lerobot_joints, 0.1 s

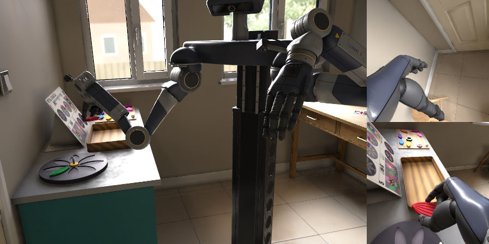R joints 26 49 30 91 -72 -105 84, 272 -627 200, 12 -43 -90, -96 -27 0, 18, tips 15 24 124, 15 69 125, 6 45 62, -10 42 56, -22 42 51. L joints 79 95 -47 116 91 -97 37, 395 298 343, 0 0 -100, -100 0 0, 96, tips 15 12 123, 21 -106 124, 4 -106 125, -13 -107 122, -28 -104 102. Torso joints 555. Base. Camera 1021 530 547, -75 -60 -28, -62 78 -4
{"right_j1.pos": 25.8, "right_j2.pos": 49.4, "right_j3.pos": 30.0, "right_j4.pos": 90.7, "right_j5.pos": -71.9, "right_j6.pos": -105.4, "right_j7.pos": 84.5, "right_grip.pos": 19, "right_thumb_x.pos": 15.0, "right_thumb_y.pos": 23.6, "right_thumb_z.pos": 124.1, "right_index_x.pos": 14.9, "right_index_y.pos": 68.7, "right_index_z.pos": 125.2, "right_middle_x.pos": 6.5, "right_middle_y.pos": 44.7, "right_middle_z.pos": 62.4, "right_ring_x.pos": -10.0, "right_ring_y.pos": 42.0, "right_ring_z.pos": 56.3, "right_little_x.pos": -21.6, "right_little_y.pos": 41.6, "right_little_z.pos": 51.2, "left_j1.pos": 79.5, "left_j2.pos": 94.6, "left_j3.pos": -47.1, "left_j4.pos": 116.0, "left_j5.pos": 90.5, "left_j6.pos": -96.9, "left_j7.pos": 37.1, "left_grip.pos": 100, "left_thumb_x.pos": 15.1, "left_thumb_y.pos": 12.0, "left_thumb_z.pos": 123.1, "left_index_x.pos": 21.1, "left_index_y.pos": -105.7, "left_index_z.pos": 124.2, "left_middle_x.pos": 4.0, "left_middle_y.pos": -106.2, "left_middle_z.pos": 125.3, "left_ring_x.pos": -12.5, "left_ring_y.pos": -106.9, "left_ring_z.pos": 121.5, "left_little_x.pos": -28.1, "left_little_y.pos": -104.4, "left_little_z.pos": 102.2, "t1.pos": 555.4, "forward.pos": 0.0, "left.pos": 0.0, "turn_left.pos": 0.0}

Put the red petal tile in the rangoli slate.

{"right_j1.pos": 25.1, "right_j2.pos": 49.5, "right_j3.pos": 30.8, "right_j4.pos": 90.2, "right_j5.pos": -72.3, "right_j6.pos": -104.8, "right_j7.pos": 84.9, "right_grip.pos": 3, "right_thumb_x.pos": 16.2, "right_thumb_y.pos": 38.1, "right_thumb_z.pos": 120.9, "right_index_x.pos": 17.0, "right_index_y.pos": 53.9, "right_index_z.pos": 121.3, "right_middle_x.pos": 6.5, "right_middle_y.pos": 44.8, "right_middle_z.pos": 62.3, "right_ring_x.pos": -10.4, "right_ring_y.pos": 41.5, "right_ring_z.pos": 56.8, "right_little_x.pos": -21.0, "right_little_y.pos": 40.7, "right_little_z.pos": 51.9, "left_j1.pos": 79.5, "left_j2.pos": 94.6, "left_j3.pos": -47.1, "left_j4.pos": 116.1, "left_j5.pos": 90.5, "left_j6.pos": -97.0, "left_j7.pos": 37.1, "left_grip.pos": 100, "left_thumb_x.pos": 15.1, "left_thumb_y.pos": 12.0, "left_thumb_z.pos": 123.1, "left_index_x.pos": 21.1, "left_index_y.pos": -105.7, "left_index_z.pos": 124.2, "left_middle_x.pos": 4.0, "left_middle_y.pos": -106.2, "left_middle_z.pos": 125.3, "left_ring_x.pos": -12.5, "left_ring_y.pos": -106.9, "left_ring_z.pos": 121.5, "left_little_x.pos": -28.1, "left_little_y.pos": -104.4, "left_little_z.pos": 102.2, "t1.pos": 555.4, "forward.pos": -0.2, "left.pos": -0.2, "turn_left.pos": 0.0}
